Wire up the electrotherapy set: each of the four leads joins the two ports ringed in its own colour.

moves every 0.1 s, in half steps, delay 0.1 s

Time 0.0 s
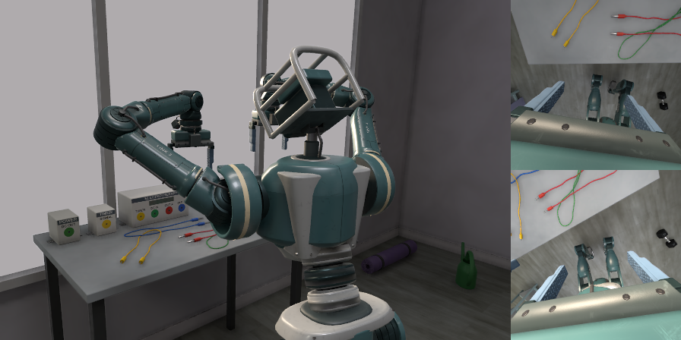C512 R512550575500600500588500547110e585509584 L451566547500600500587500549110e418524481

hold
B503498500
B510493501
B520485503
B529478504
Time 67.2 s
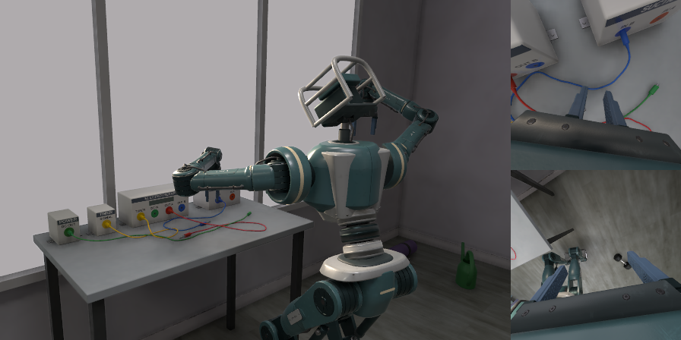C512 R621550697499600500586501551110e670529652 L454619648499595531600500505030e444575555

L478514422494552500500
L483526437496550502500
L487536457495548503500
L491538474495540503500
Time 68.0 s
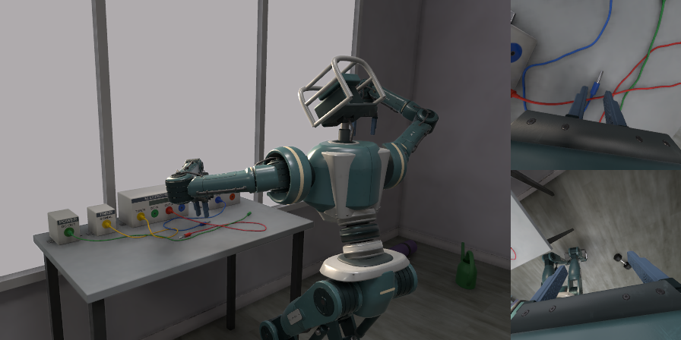C512 R621550697499600500586500550110e670529652 L448629629512597521587500450030e444576543

hold
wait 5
L499500501
hold
hold
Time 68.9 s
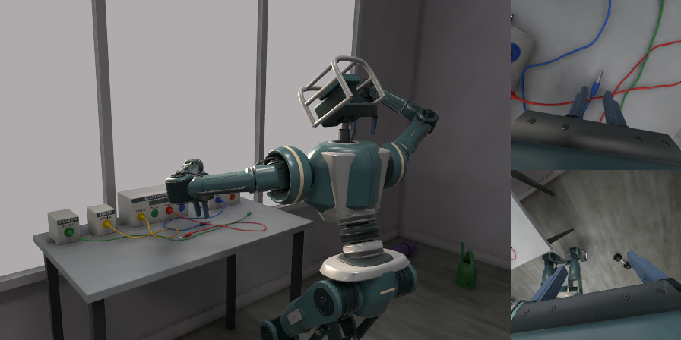C512 R621550697499600500586500551110e670529652 L448629629512597521587500451030e444576543

hold
L503506503500500500494
L503514505
L502524507499498501500
L502528507
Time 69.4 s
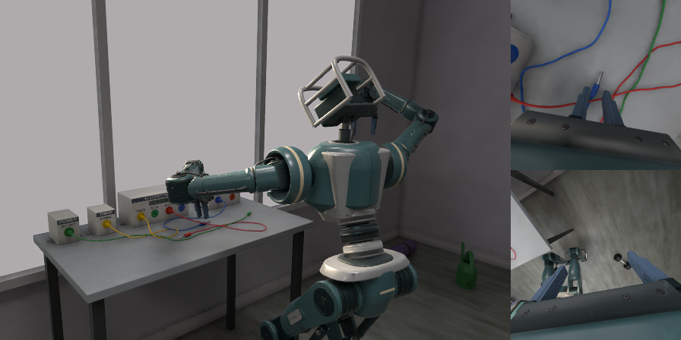C512 R621550697499600500586500551110e670529652 L449631630512597521587500451024e444577544

L501528501
L497522495
L495514493
L498508496
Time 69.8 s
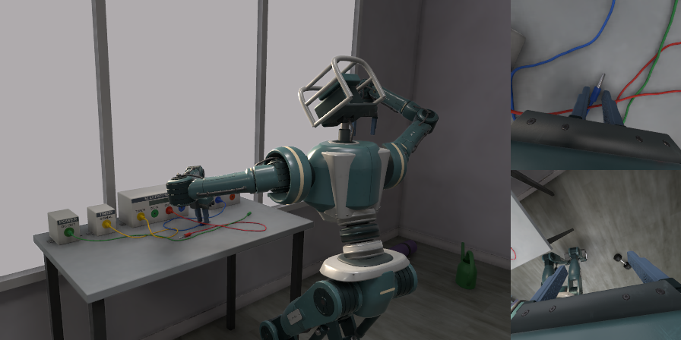C512 R621550697499600500586500551110e670529652 L448636630511597521587500451024e444578544

L500504497
L499502499
hold
L500500500499500499476
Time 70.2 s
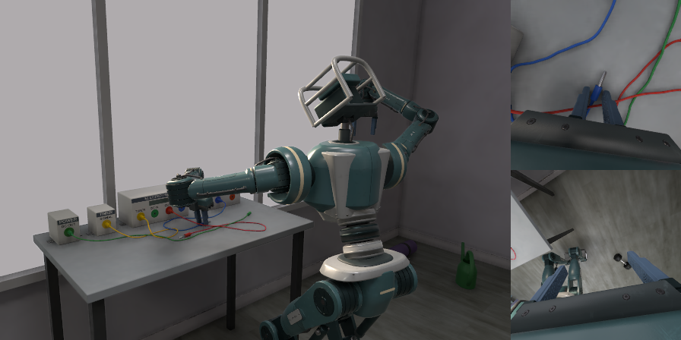C512 R621550697499600500586500551110e670529652 L448637629511597521587500451024e444579543

hold
hold
hold
hold
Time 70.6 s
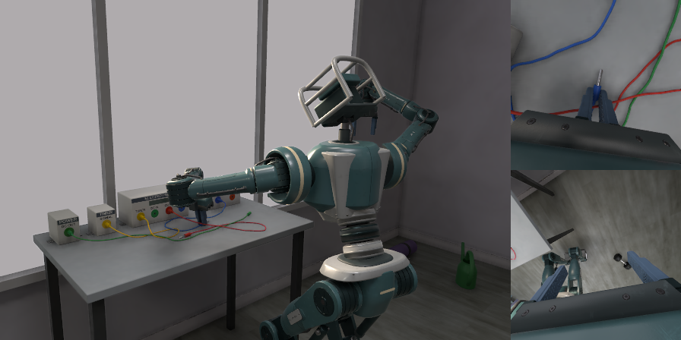C512 R621550697499600500586500551110e670529652 L448637629512597520587499451011e444579544

hold
L503498505
L504498511500498500500
L504494520500488500500
L506492527500478500500e498496520
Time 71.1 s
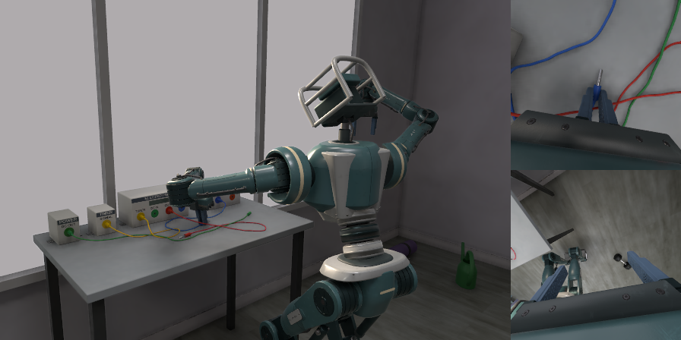C512 R621550697499600500586500551110e670529652 L449637631511597520588499453011e444579546

L500488530500464500500
L490486529500450500500
L476482524500444500500
L467478519501442501500
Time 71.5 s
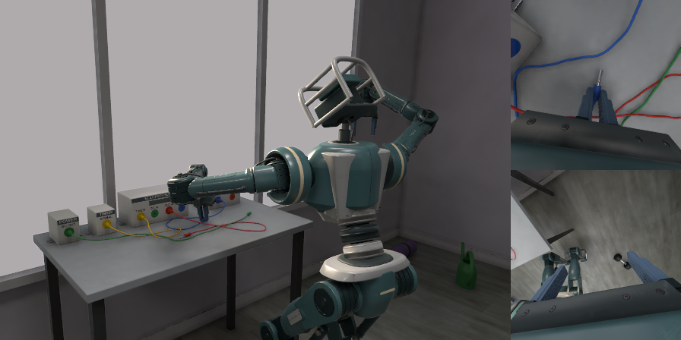C512 R621550697499600500586500550110e670529652 L447634638503597523599499487011e444578550

L460476515501440501500
L457478515500440500500
L459482517500440500500
L465486515500440500500
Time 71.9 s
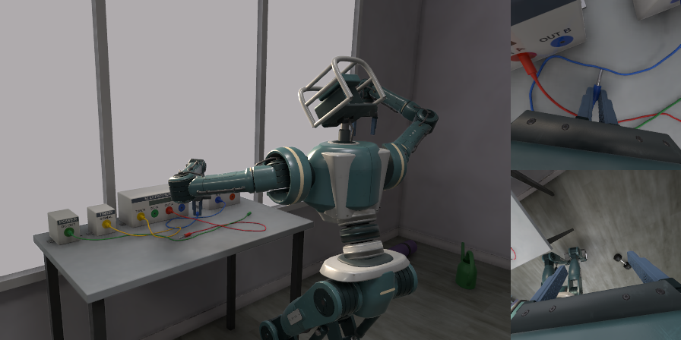C512 R621550697499600500586500551110e670529652 L438629641492597523595500533011e444578554

L473490516500444500500e502492528
L480496514500450500500
L488500511500464500500
L492500506500478500500
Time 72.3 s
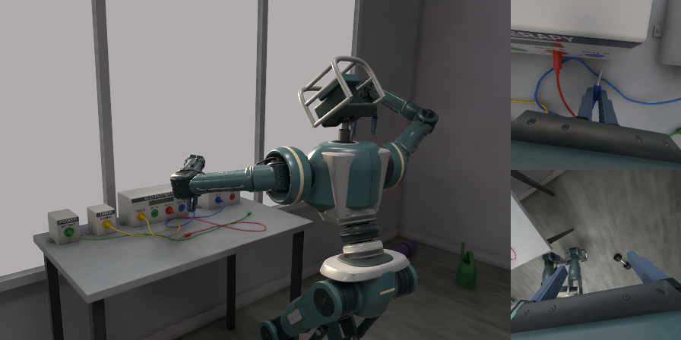C512 R621550697499600500586500551110e670529652 L433628644485597519578500563011e445577559

L497500503500490500500
hold
L500500500
hold
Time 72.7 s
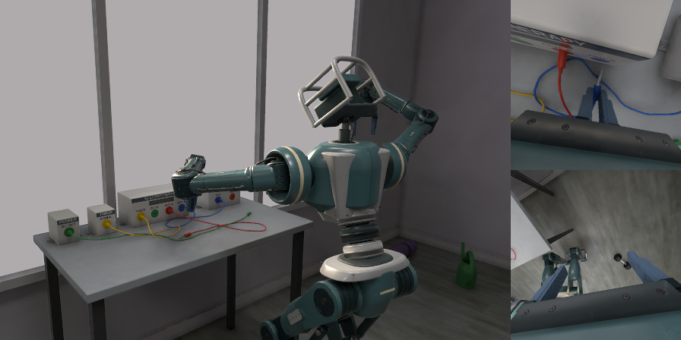C512 R621550697499600500586500551110e670529652 L433628645484597518574500568011e445577560

hold
L495500503
L488502505
L486502507
L488502508
L489500509
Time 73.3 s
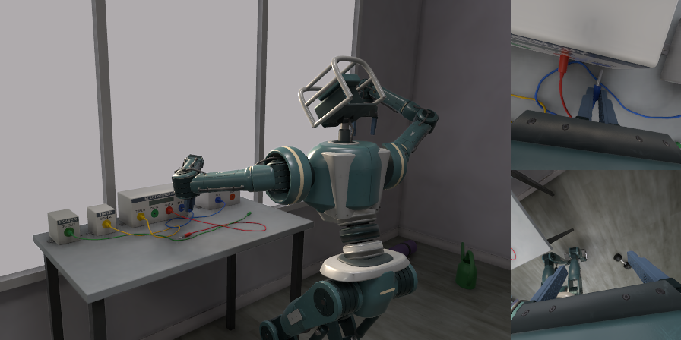C512 R621550697499600500586500550110e670529652 L430628646484597518574500568011e445577562

L492500509
L495500506
L495498506
hold
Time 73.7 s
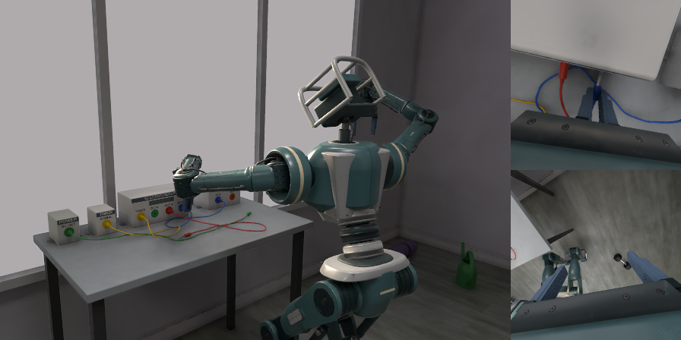C512 R621550697499600500586500551110e670529652 L428628647484597517573500568011e445577564

hold
hold
L498498506
L492498512
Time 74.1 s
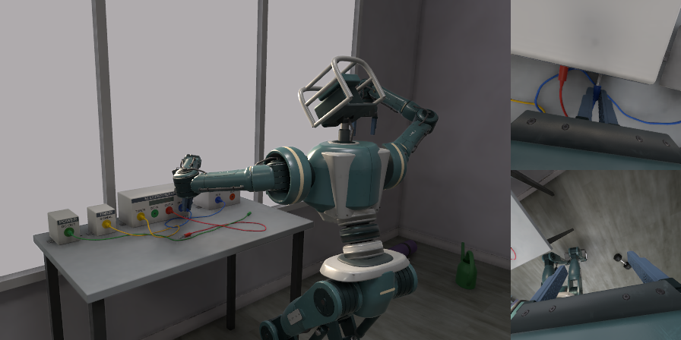C512 R621550697499600500586500551110e670529652 L428628648484597517574500568011e446577564

L485498516503500503500
L483496519506500505500
L480494522509500505500
L479492524509500505500
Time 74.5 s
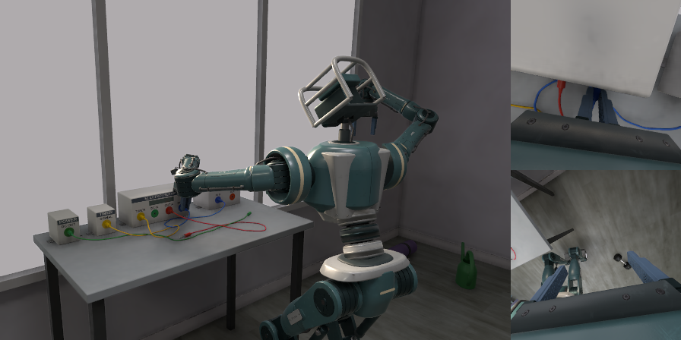C512 R621550697499600500586500551110e670529652 L425629650483597518573500568011e446577567

L479492524
L480492522
L481492521507500507500
hold
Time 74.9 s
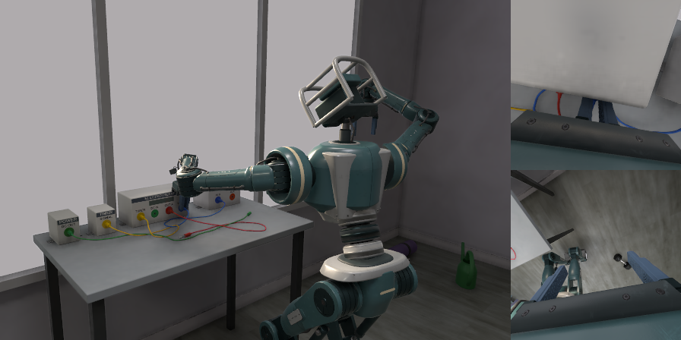C512 R621550696499600500586500551110e670529652 L424629651484597517573500568011e447578569

hold
L492494509504500504500
L501498499501502501500
L504498498
L503498500500502500500
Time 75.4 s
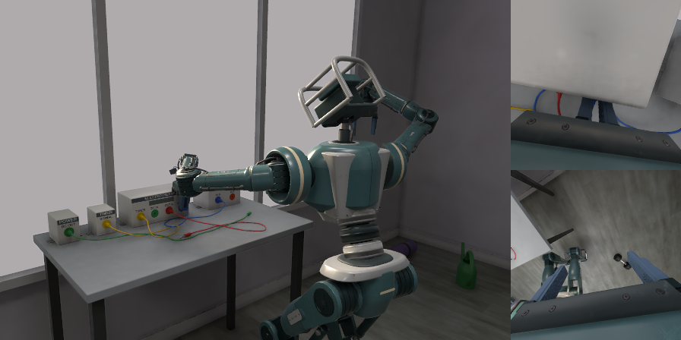C512 R621550697499600500586500550110e670529652 L424629651483597518573500568011e446577568

hold
L503498500
L503498500501500499519
hold
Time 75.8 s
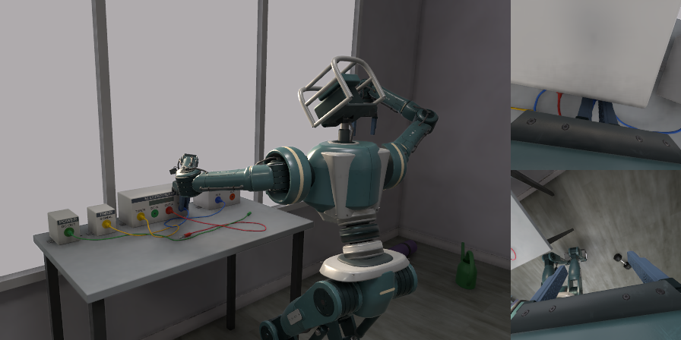C512 R621550697499600500586500550110e670529652 L425628651484597518573500568016e447577568

hold
hold
L500500497
L503490497
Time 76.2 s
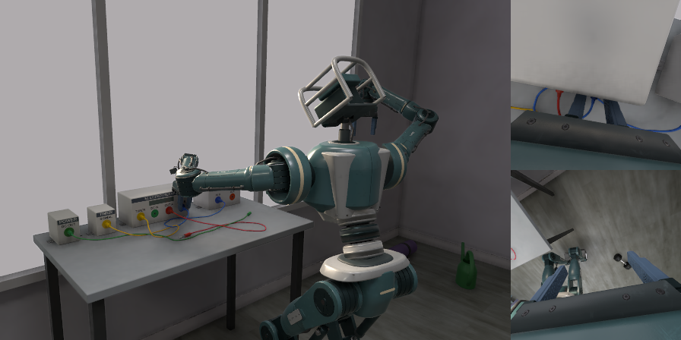C512 R621550697499600500586500550110e670529652 L425628651484597518573500568030e446577568

L507480495500502500500
L518468495501506501500
L532462497501512501500
L555468504501522501500e495482493
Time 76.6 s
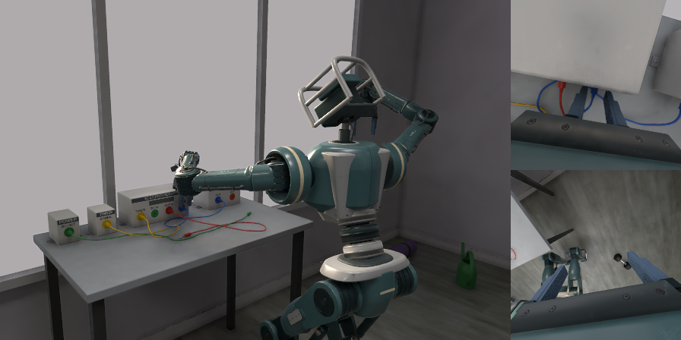C512 R621550697499600500586500551110e670529652 L428623650484597519576500565030e446576566

L574480512503530503500
L588492519503534503500
L596500521503536503500
L599502524504538501500
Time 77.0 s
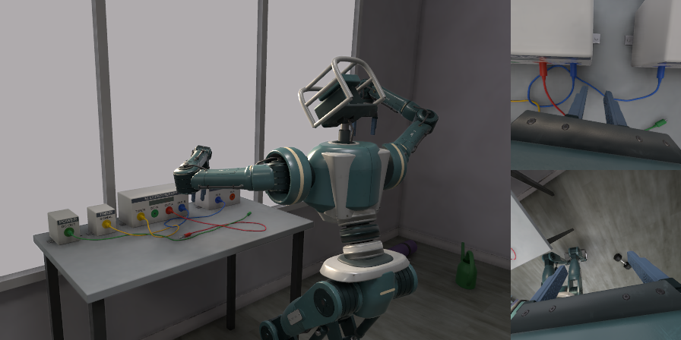C512 R621550697499600500586500550110e670529652 L448619654488596525590500543030e446575566

L598500525504538501500
L598500525504536501500
L599500524504536501500
L599500524504536501500e512500535
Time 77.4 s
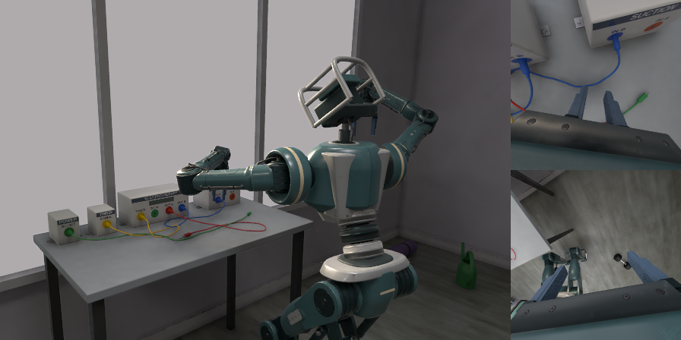C512 R621550697499600500586500550110e670529652 L467619659494595530598500520030e448577573

L596502524506536500500
L588510522506538500500
L575522518504538498500
L555532514504534498500
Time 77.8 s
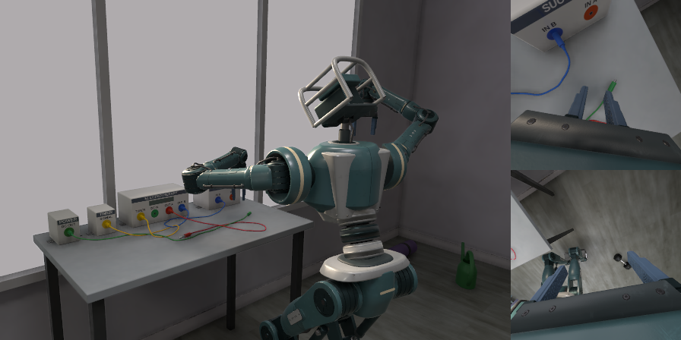C512 R621550697499600500586500551110e670529652 L487621664503594535600500491030e451579580

L535538509504530498500
L519532506503520500500
L510522504503512500500
L504512501501506499500
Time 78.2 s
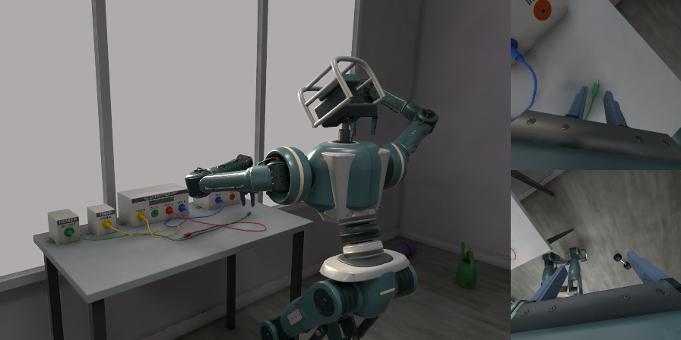C512 R621550697499600500586500551110e670529652 L494628666510593536596500472030e452583581

hold
L500498500500500500500
hold
hold
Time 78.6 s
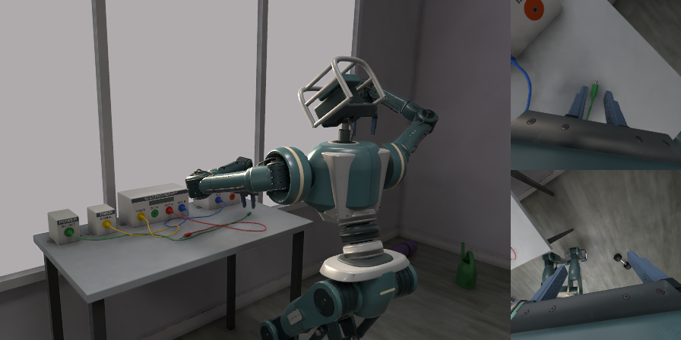C512 R621550697499600500586500550110e670529652 L494629666511593536596500470030e452583581

hold
L500506500500500500493
L500512500
L499522499
L499526499500498500500
